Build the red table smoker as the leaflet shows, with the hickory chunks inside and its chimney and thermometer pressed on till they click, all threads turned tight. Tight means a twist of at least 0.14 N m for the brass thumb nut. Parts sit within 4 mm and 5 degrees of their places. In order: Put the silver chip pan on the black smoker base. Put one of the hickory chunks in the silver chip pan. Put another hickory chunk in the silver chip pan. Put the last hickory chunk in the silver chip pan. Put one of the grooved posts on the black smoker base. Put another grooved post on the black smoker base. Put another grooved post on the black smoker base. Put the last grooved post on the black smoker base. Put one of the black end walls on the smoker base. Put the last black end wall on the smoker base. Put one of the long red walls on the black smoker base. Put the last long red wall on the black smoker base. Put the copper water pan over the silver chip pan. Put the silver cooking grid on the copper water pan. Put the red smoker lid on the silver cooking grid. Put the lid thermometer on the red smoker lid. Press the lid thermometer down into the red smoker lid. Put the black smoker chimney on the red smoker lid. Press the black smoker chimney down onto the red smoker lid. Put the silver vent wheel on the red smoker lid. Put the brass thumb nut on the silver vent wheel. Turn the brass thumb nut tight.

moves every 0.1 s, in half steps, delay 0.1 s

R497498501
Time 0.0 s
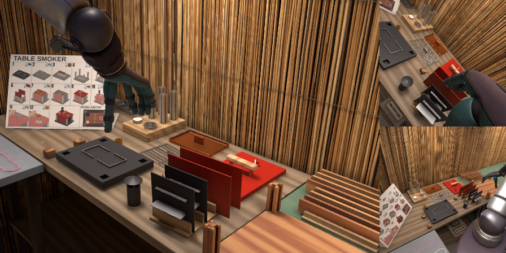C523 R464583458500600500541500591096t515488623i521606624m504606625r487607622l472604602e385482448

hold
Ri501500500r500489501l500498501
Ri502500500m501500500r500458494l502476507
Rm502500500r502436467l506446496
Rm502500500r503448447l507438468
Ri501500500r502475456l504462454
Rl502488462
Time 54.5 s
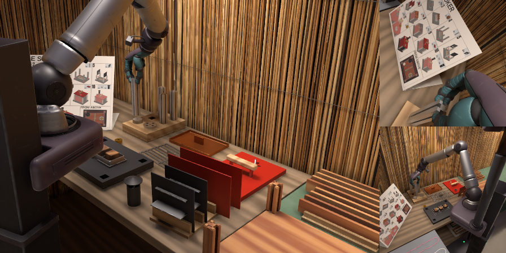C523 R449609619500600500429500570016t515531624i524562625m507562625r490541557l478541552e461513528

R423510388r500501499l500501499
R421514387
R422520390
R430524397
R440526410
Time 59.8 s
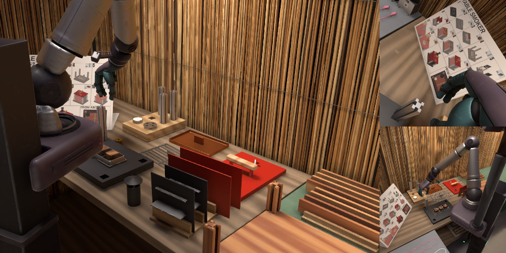C523 R430613593503600505428499570034t515522625i523571626m506572626r490540566l478539559e455502510

R585486613510500491500
R587490614511502489500
R588494612511502489500
R588496612511502489500
R588500612511500489500
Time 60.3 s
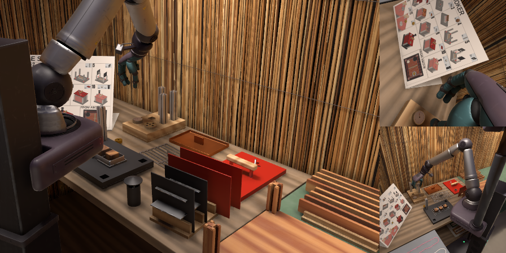C523 R449610616509599511428499570034t515522625i523571626m506572626r490540566l478539559e460509522

R588504612511500489500
R583508608509500489500
R576510599508502490500
R564512581508502492500
R546516560507500494500
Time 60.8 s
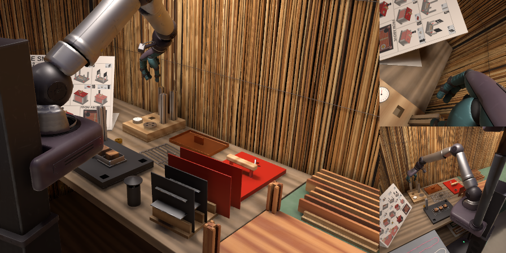C523 R467611639516597517429500570034t515522625i523571626m506572626r490540566l478539559e465521535

R530514536
R514508519503500497500
R506502507
hold
hold
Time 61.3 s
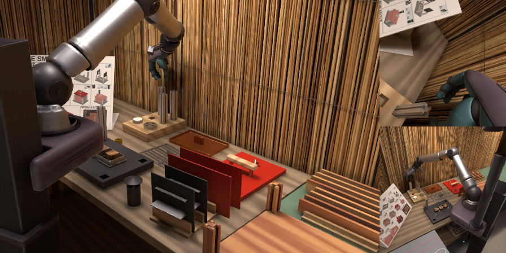C523 R474614647519596519429500570034t515522625i523571626m506572626r490540566l478539559e466528541

hold
R498512499
R496526498
R496544498
R496552498
R496550498
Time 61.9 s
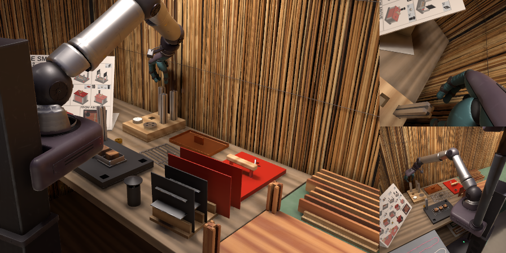C523 R473617647519596519429500570034t515522625i523571626m506572626r490540566l478539559e467530542

R499540497
R499526497
hold
hold
hold
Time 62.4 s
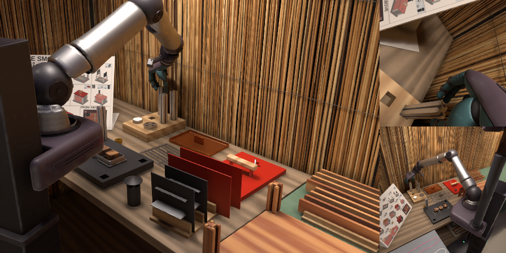C523 R473625647519596519429500570034t515522625i523571626m506572626r490540566l478539559e469534543

hold
Rt500507500i500494500m500494500
hold
Ri500494500m500494500
Rt500506500i500494500m500494500
Rt500505500i500494500m500494500
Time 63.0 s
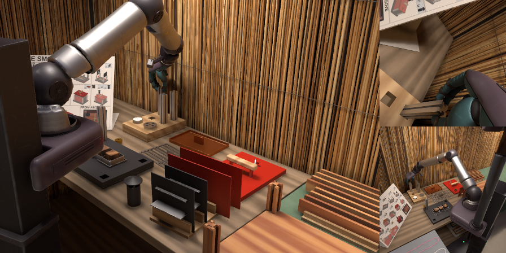C523 R473625647519596519429500570021t515529625i523565626m506565626r490540566l478539559e469534543

Rt500501500i500496500m500494500
R501498498500502500500t501512496i499495498m500496497r500500499
Rt502523491i499491496m499492495r500500497l501501498
Rt504532487i498487495m499488494
Rt503529488i498486495m499487494r500500497l501501497
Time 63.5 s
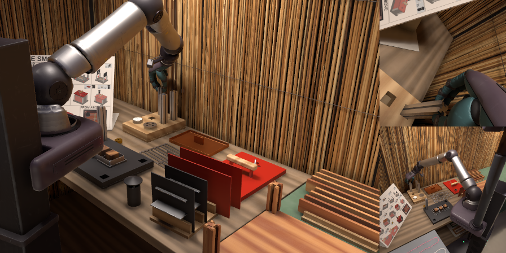C523 R473625647519596519429500571016t515531624i524563626m506563625r490540564l479539558e469534544

R499488497t503527489i498485495r500500497
R499468497m499486494l500500498
R496442494500496500500r500500497l500500498
R492414488500490500500
R479398472500482500500r500501497l500501498
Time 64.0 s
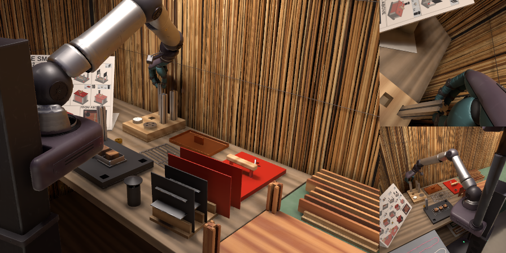C523 R473620647519596519429500570016t515532624i524563626m505563625r490540560l479540555e468532543

R463394448500470500500
R445400425500462500500l500501498e488432441
R432410409500456500500r499501498l500501498e486432434
R424420401500456500500
R421430398500454500500
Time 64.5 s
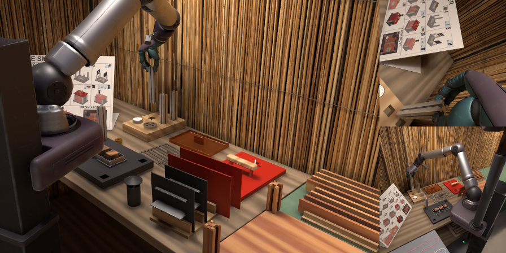C523 R463600636515596524415500553016t515532624i524563626m505563625r490541557l478542552e465519533

R418436395499454502500r500502499l500500499
R417442392499454502500
R416448389497454501500
R414452389498454499500
R412458388498454499500
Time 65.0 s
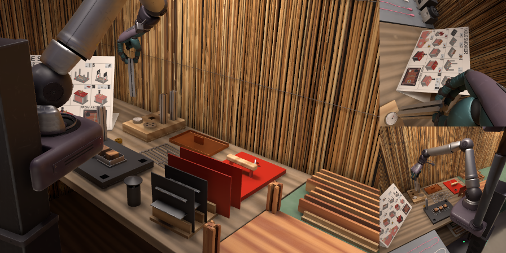C523 R446588616507596527403500524016t515532624i524563626m505563625r490543556l478542551e461508518

R411464385499454502500
R411472385499454502500
R412480383499454502500
R410488383497454501500
R410498383497454501500
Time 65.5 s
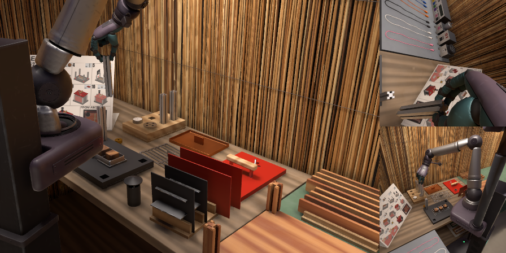C523 R428582594498596528400501492016t515532624i524563626m505563625r490543556l478542551e452499505

R411510385497456501500t502527489i497484494e442470456
R413526386499456502500
R415544391499454502500
R421564398500454500500
R433584411498454499500
